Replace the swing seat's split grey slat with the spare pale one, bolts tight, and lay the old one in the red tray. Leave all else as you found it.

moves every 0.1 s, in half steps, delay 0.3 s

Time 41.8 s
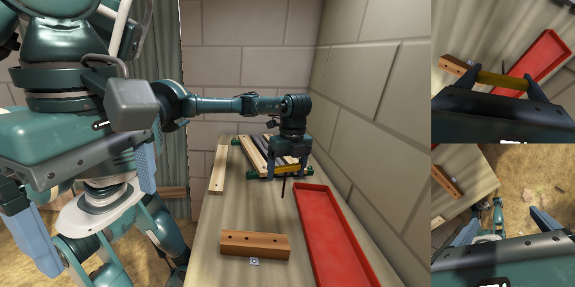C524 R471542296500600499458499409110e415519256 L553586383501600500599499514089e534549455

L480496436502606498500e508480442
L480498436502604500500e506488440
L480500436502604500500
L480498436502602500500
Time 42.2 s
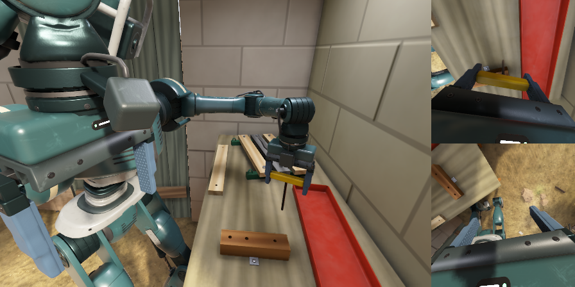C524 R471542296500600500458499409110e415518255 L549585369502600500580498440089e537546443

L482508445502590500500
L487516455502572500500
L494520475500542500500
L499520492
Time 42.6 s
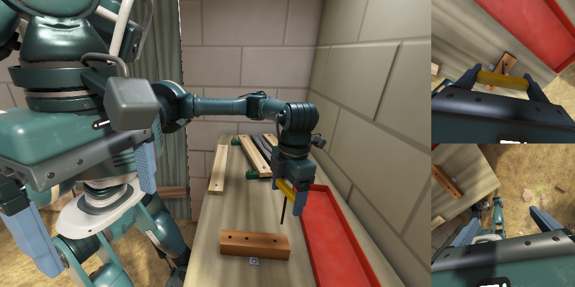C524 R471542296500600499458499409110e415519256 L544585355502600500516500401089e537544429

hold
L500504502500500500500
hold
hold
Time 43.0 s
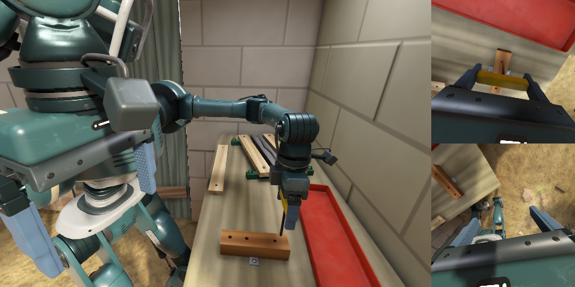C524 R471542296500600499458499409110e415519256 L543589351502600500490500401089e537546424

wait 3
L488508501
L478516500
L484518501
L494514500
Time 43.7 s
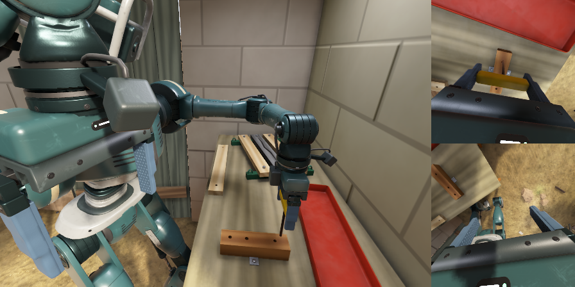C524 R471542296500600500458499409110e415519256 L543590351502600500490500401089e537546424

L500514500
L500512500
L500510500
L500508500
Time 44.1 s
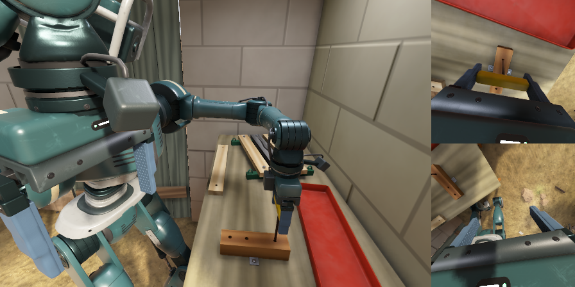C524 R471542296500600500458499409110e415519256 L540593351502600500490500401089e537548425

hold
hold
hold
L500508500
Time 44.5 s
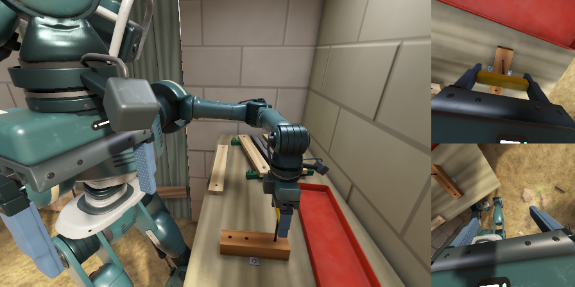C524 R471542296500600500458499409110e415519256 L540595351502600500490500401089e537549425

L500518500
L500528500
L500530502
L500526502
L498520500
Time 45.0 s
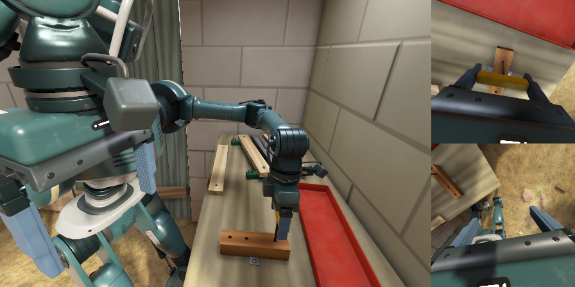C524 R471542296500600500458499409110e415519256 L540598351502600500490500401089e537550425

L498514500
L500508500
hold
hold
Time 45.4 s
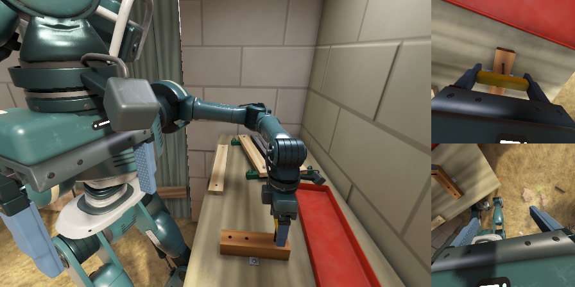C524 R471542296500600500458499409110e415519256 L540603351502600500490500401089e536553425

hold
L500500500500502500521
hold
hold
hold
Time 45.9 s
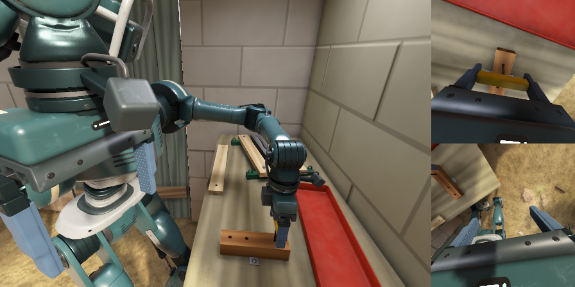C524 R471542296500600500458499409110e415519256 L540604351502600500490500401089e536553425

hold
hold
hold
hold
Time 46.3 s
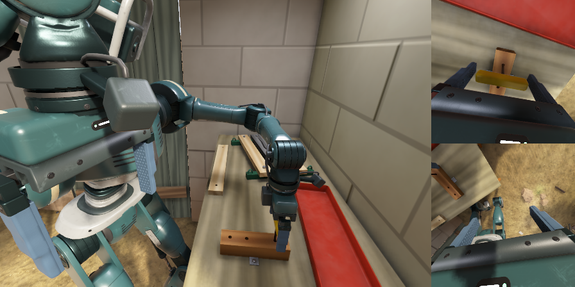C524 R471542296500600500458499409110e415519256 L540604351502600500489500401110e536553425

hold
hold
hold
hold
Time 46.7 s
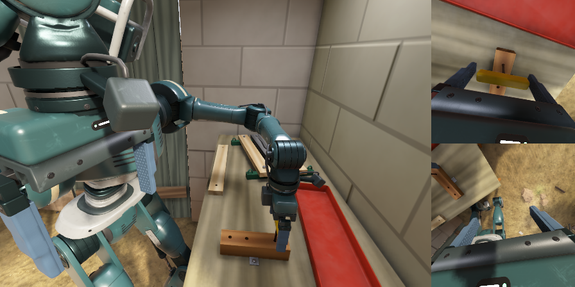C524 R471542296500600500458499409110e415519256 L540604351502600500489500401110e536553425

L500484500
L500468500
L500454500
L500448500500498502460
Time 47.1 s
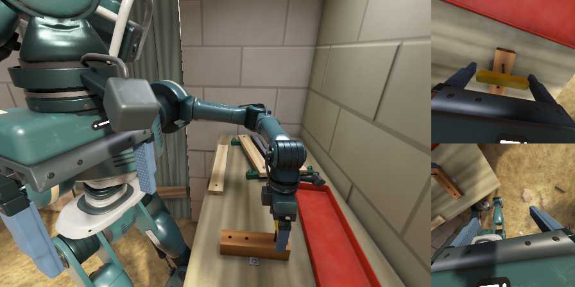C524 R471542296500600500458499409110e415519256 L540604351502600500489500401110e536553425

L504442506500500502460
L507442521500502500460
L518462553500504500460
L530486584502506500460
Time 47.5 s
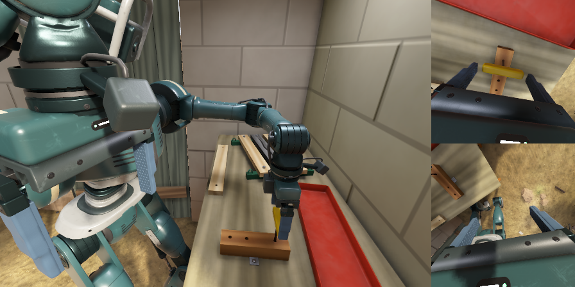C524 R471542296500600500458499409110e415519256 L540594351501600500490500401100e537549425

L537506605502508502460
L536516613500510502460
L538522617500510500461
L538522615502510500500
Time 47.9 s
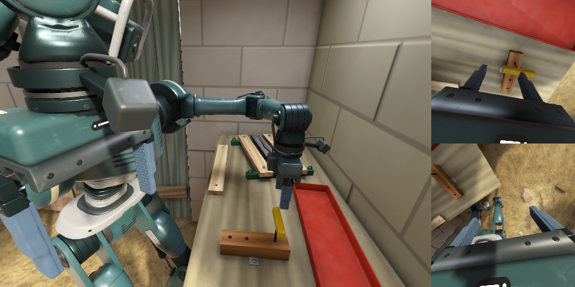C524 R471542296500600500458500409110e415519256 L545587365502600500486501401064e537545435

L538522615502510502500
L538522615500508502500
L540522617500508500500
L540520615502510500500
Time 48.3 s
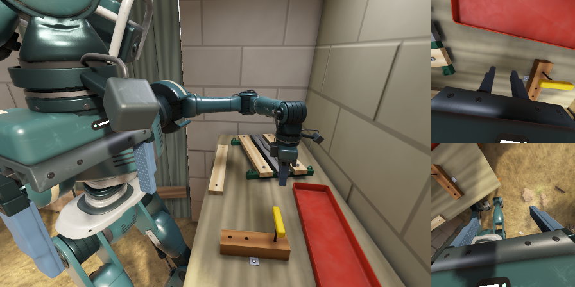C524 R471542296500600500458500409110e415519256 L553592390501600500478500402028e533548458

L538520615502510500500
L538522615502510500500e454490561
L536522613502510502500
L534522607500508502500
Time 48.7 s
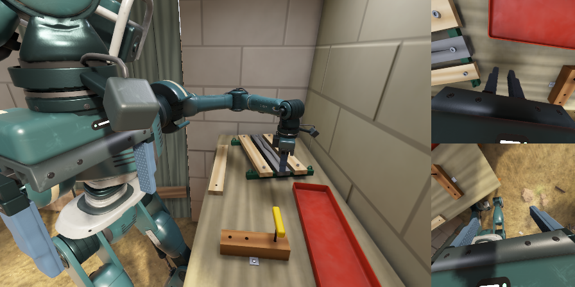C524 R471542296500600500458500409110e415519256 L561596415501600500472500404021e524549476

L528530586500506500500
L520532560500506500500
L510530531
L503522510
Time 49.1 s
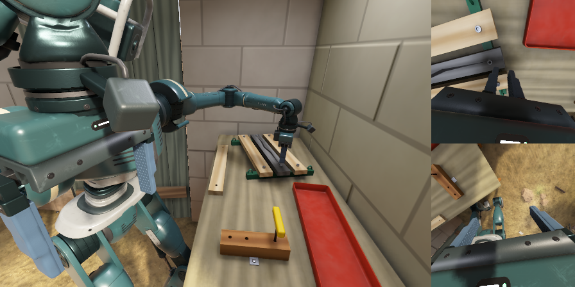C524 R471542296500600500458500409110e415519256 L568600436500600500466500406021e515548488

L500512500
hold
hold
hold
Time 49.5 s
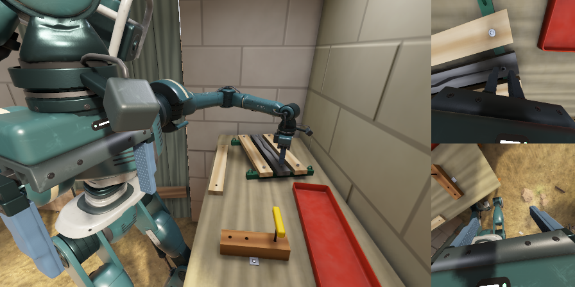C524 R471542296500600500458500409110e415519256 L570607444500600500464500407021e512548490

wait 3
L502512500
L502526500
L502526502
L500518502
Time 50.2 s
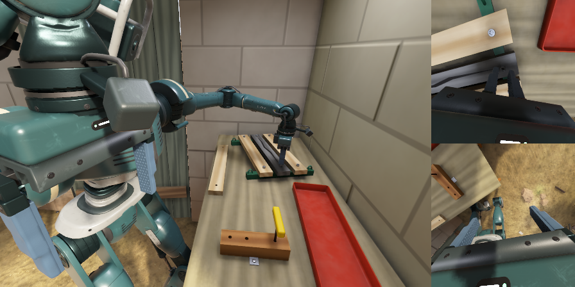C524 R471542296500600500458499409110e415519256 L571607444500600500464500407021e512549490

L500510500
hold
hold
L500500500500500500479
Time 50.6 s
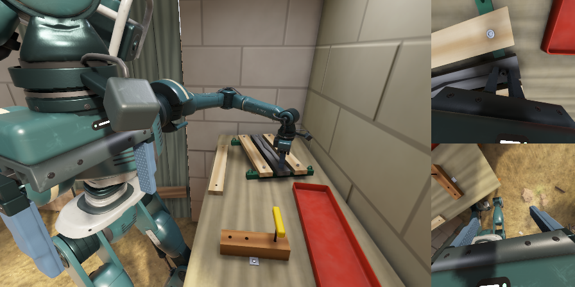C524 R471542296500600499458499409110e415519256 L571612444500600500464500407021e513550490

hold
hold
hold
hold
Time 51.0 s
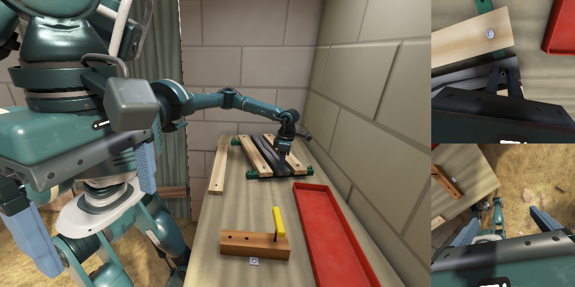C524 R471542296500600500458499409110e415519256 L571612444500600500464500407014e513550489

hold
L500500500502452498500
L500500500502404498500
L500500500500386498500
L500500500500384498500
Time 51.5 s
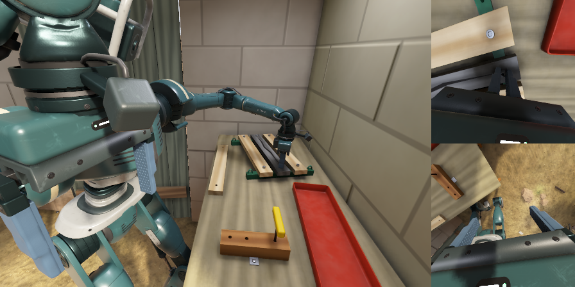C524 R471542296500600500458499409110e415519256 L571612444500600500464500407012e513550489

L500500500500384498500
L500500500500384498500e502492500
L500500500500382498500
L500500498498384498500
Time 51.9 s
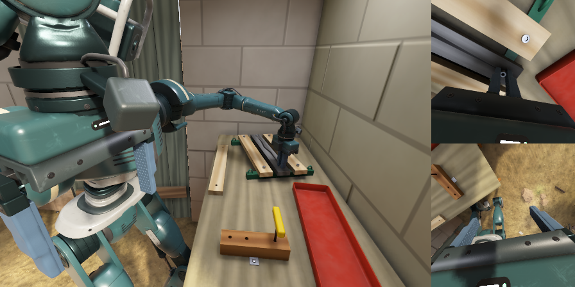C524 R471542296500600499458499409110e415519256 L571612444500600501549501413012e513550489

L500500498498384498500
L500500498500384498500
L500500498500382498500
L500500498500384498500
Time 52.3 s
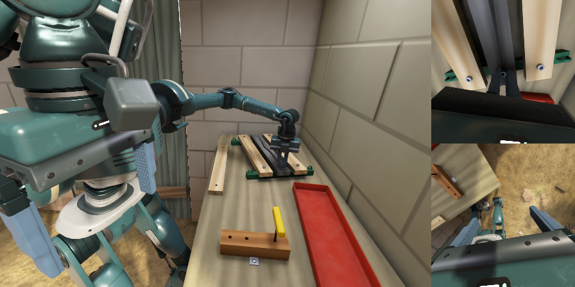C524 R471542296500600499458499409110e415519256 L571612444500600500598500481012e513550489

L500500498500386498500
L502500498500384498500
L502500498500382498500
L502500498500382496500
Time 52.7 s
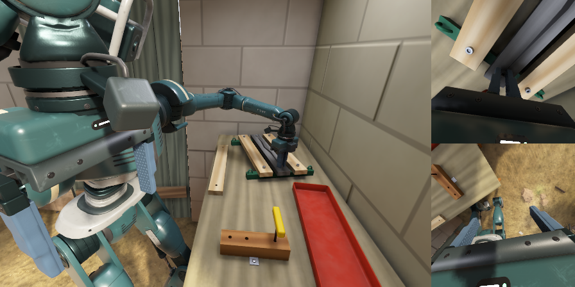C524 R471542296500600499458499409110e415519256 L571612444500600501578500562012e513550489

L502500500500382496500e498496502
L502500500500382498500
L502500500500384498500
L502500500500384498500
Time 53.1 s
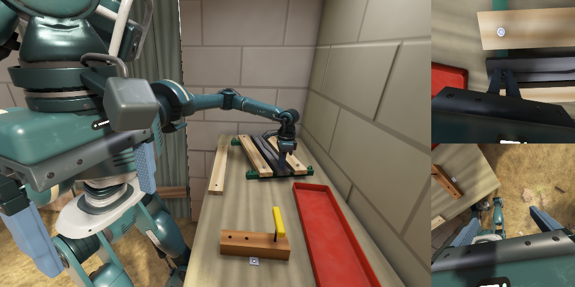C524 R471542296500600499458499409110e415519256 L571612444500600501503499600011e513551489

L502500500500384498500
L502500500500384498500
L502500500500382498500e502492500
L502500500500382498500
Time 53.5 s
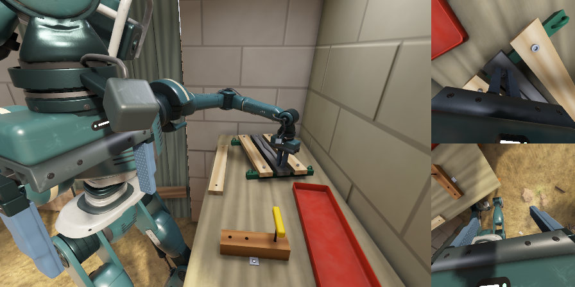C524 R471542296500600500458500409110e415519255 L571612444500600500426500567011e512551489

L500500500500384498500
L500500502500392498500
L500500502500432500500
L500500500500474500500
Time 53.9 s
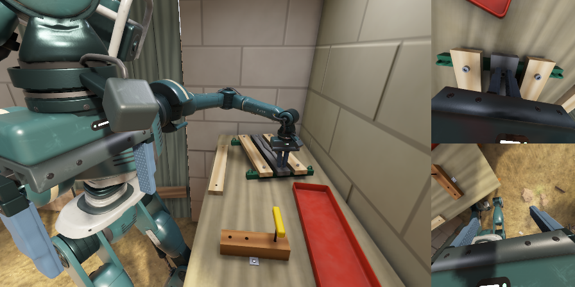C524 R471542296500600500458499409110e415519256 L571612444500600500401500487011e513550489

hold
hold
L500500500500500500510
L500500500500500500507
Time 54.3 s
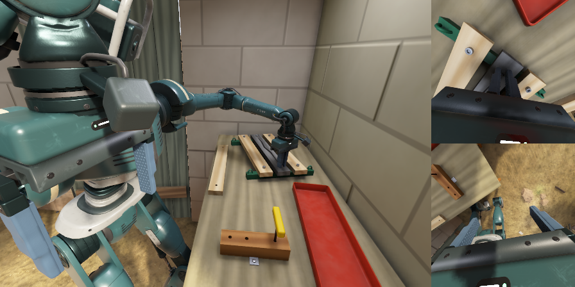C524 R471542296500600499458499409110e415519256 L571612444500600500415500448011e512550490

hold
hold
L500500500500508500500
L500500500500548500500
L500500500500592502500
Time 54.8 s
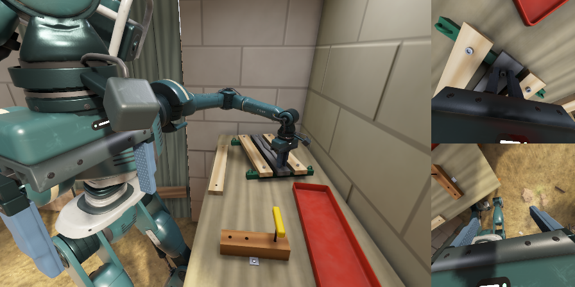C524 R471542296500600499458499409110e415519256 L571612444500600500415500448018e512550490

L500500502500614502500
L500500500500618500500
L500500500500618500500
L500500500500616502500
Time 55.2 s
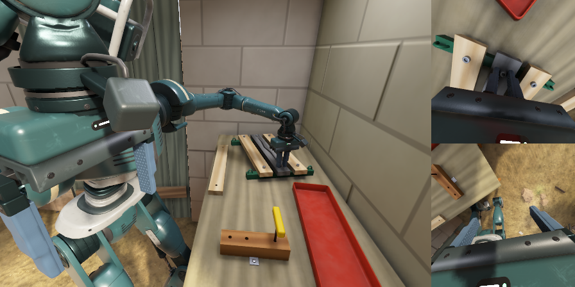C524 R471542296500600500458499409110e415519256 L571612444500600500402500480018e512550489

L500500500500618502500
L500500500500618500500
L500500500500618500500e502490500
L500500500500618502500
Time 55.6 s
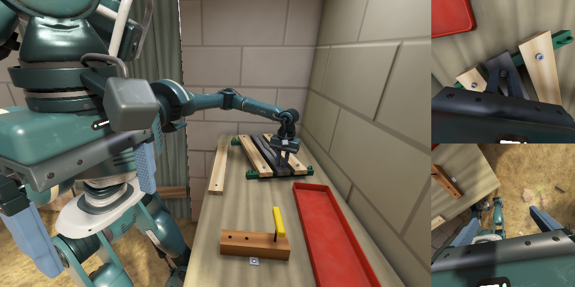C524 R471542296500600500458499409110e415519256 L571612444500600500422500563018e512551489

L500498500500616502500
L500500500500616500500
L500500500500618500500
L500500500500618502500
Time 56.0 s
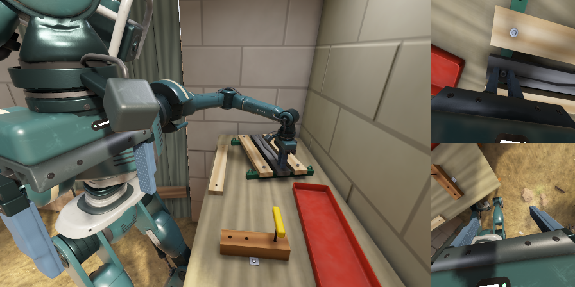C524 R471542296500600500458499409110e415519256 L571612444500600500498500600018e513550489

L500500500500618502500
L500500500500618502500
L500500500500618502500
L500500500500618502500
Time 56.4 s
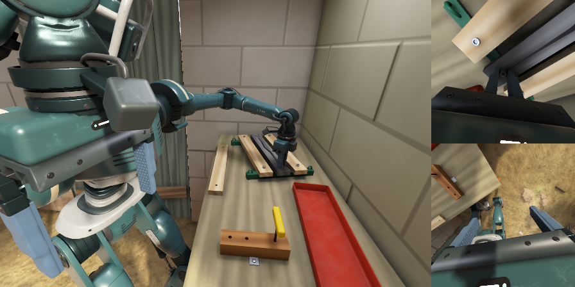C524 R471542296500600500458499409110e415519256 L571612444500600500576500565018e513550490

L500500500500618502500
L500500500500618502500
L500500500500618502500e500496500
L500500500500618502500
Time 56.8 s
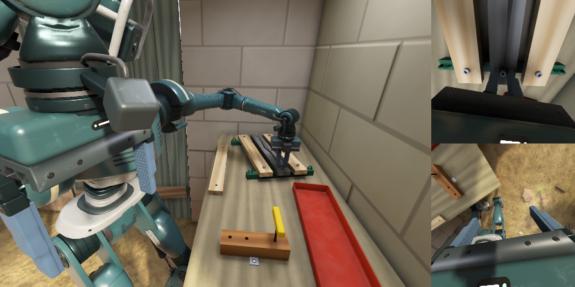C524 R471542296500600500458499409110e415519256 L571612444500600500600500495018e513550489

L500500500498620502500
L500500500498618502500
L500500500500618500500
L500500500500610500481
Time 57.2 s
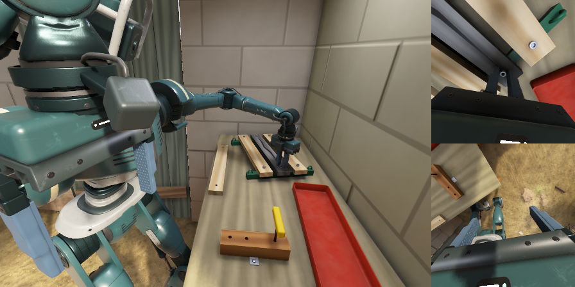C524 R471542296500600500458500409110e415519256 L571612444500600501551501414018e513550489

L500500500500568500500
L500500500500526500500
hold
L500500500500492500500
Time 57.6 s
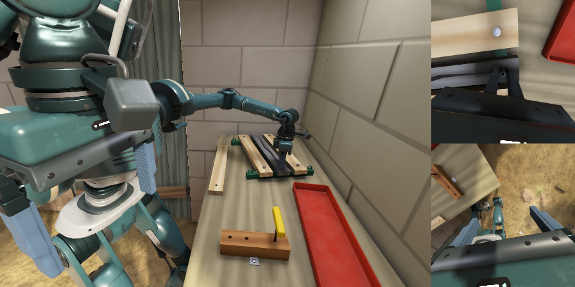C524 R471542296500600500458499409110e415519256 L571612444500600500468500405015e512550490

L500500500500450500500e504492498
L500500500500406500500
L500500500500386500500
L500500500500384498500
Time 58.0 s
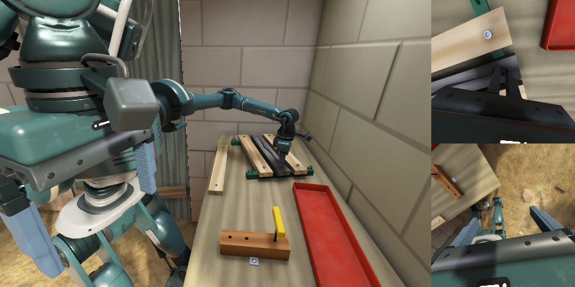C524 R471542296500600500458499409110e415519256 L571612444501600500459500409012e512550490

L500500500500382498500
L500500500500382498500
L500500500500384500500
L500500500500384498500
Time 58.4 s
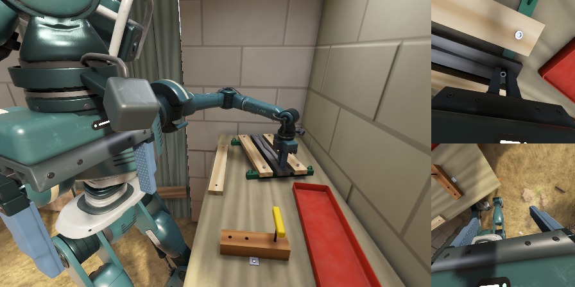C524 R471542296500600499458499409110e415519256 L571612444500600500535500406012e513550490

L500500498500382498500
L500500498500382498500
L500500498500382498500e500496500
L500500498500382498500
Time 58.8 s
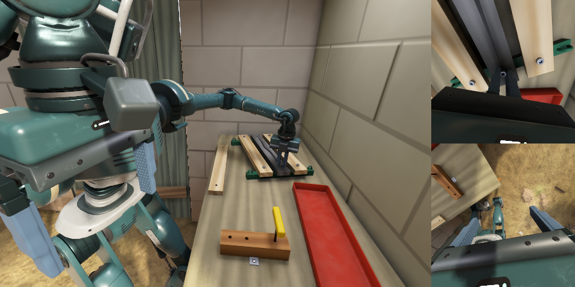C524 R471542296500600499458499409110e415519256 L571612444500600500590500456012e513550490

L500500498500380498500
L502500500500382498500
L502500500500384498500
L502500500500382498500
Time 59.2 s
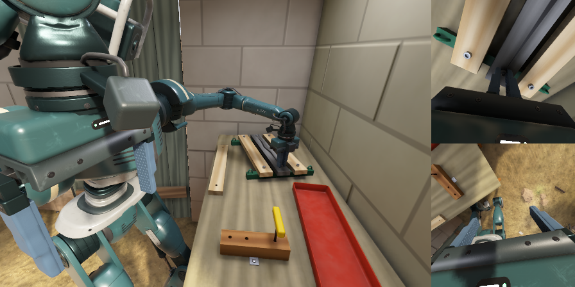C524 R471542296500600499458499409110e415519256 L571612444500600501586500550012e513550489

L502500500500382496500
L502500500500382496500e502492500
L502500500500382498500
L502500500500382498500
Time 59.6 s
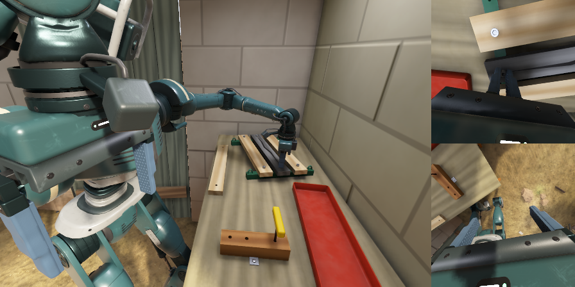C524 R471542296500600500458499409110e415519256 L571611444499600500517500599012e513551489

L502500500500382498500
L502500500500384498500
L502500500500384498500
L502500500500384498500
